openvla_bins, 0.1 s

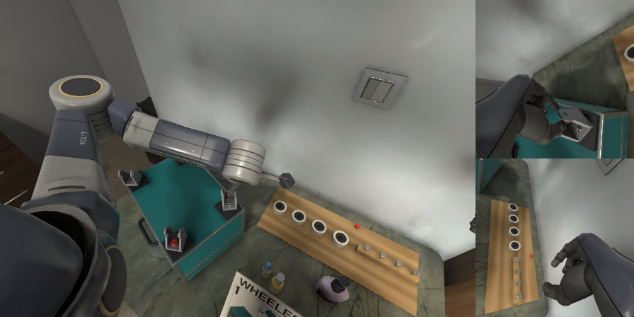R 487 154 402, 0 67 74, -40 -68 62, 17, tips 15 25 125, 15 69 126, 6 43 75, -10 40 66, -22 39 60. L -19 83 593, -29 70 65, -12 65 -75, 9, tips 15 -30 124, 15 -63 125, 7 -43 74, -10 -40 66, -22 -39 60. Base. Camera 741, 0 -68 -74

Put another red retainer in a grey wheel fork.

128 128 128 128 128 128 45 128 128 128 128 128 128 128 128 128 128 128 128 128 128 128 128 129 129 128 128 127 22 128 128 128 128 128 128 128 128 128 128 128 128 128 128 128 128 128 128
